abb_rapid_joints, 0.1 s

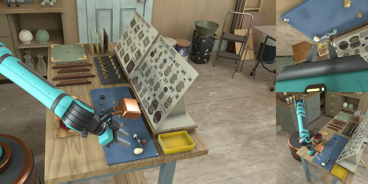R joints 64 12 97 49 46 -62, 527 -683 68, 71 -22 -67, 43 89 16, 34. Camera 113 -1252 742, 53 65 -54, 80 -60 6
MoveAbsJ [64.1,12.0,96.8,49.3,45.8,-62.0], vmax, fine, tool0;
g_MoveTo 34.4;

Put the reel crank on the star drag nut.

MoveAbsJ [64.9,14.4,96.5,57.2,44.1,-81.3], vmax, fine, tool0;
